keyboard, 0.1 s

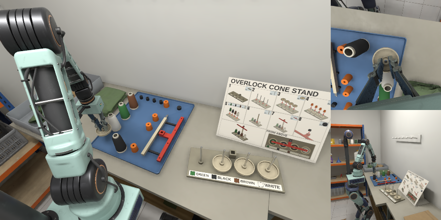R -390 644 596, 0 100 1, -100 0 6, 18. Base. Camera 757, -8 68 73, 99 11 0

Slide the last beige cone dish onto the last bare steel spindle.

> d14 r18 s5 e2 x18
